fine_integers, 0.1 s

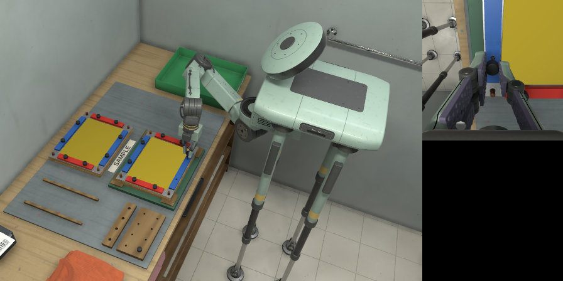R 438 179 117, 1 0 -100, 100 0 1, 15. Base. Camera 57 1330 1457, 17 -67 -72, -94 -34 10
43826,17906,11701,22250,22155,103,1528,0,0,0

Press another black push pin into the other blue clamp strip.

43811,17736,11736,22232,22151,-6,5,0,4,-2
